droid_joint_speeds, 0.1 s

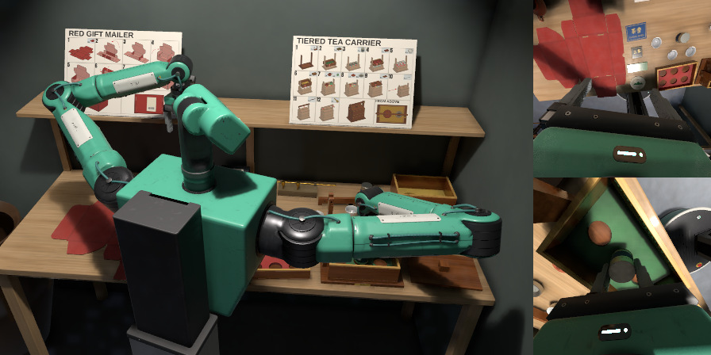R joints 102 71 -122 124 -99 70 -24, 440 -358 852, 0 0 -100, -97 23 0, 43. L joints 122 57 -89 121 -61 104 -112, 423 251 1183, 0 0 -100, 0 -100 0, 110. Torso joints 612. Base. Camera -713 -457 1868, 78 30 -55, 36 -93 1

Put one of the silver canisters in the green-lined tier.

[-0.06, 0.03, 0.00, 0.00, -0.03, -0.12, -0.06, 0.69, 0.00, 0.00, 0.00, 0.00, 0.00, 0.00, 0.00, 0.00, 0.000, 0.000, 0.000, 0.00]
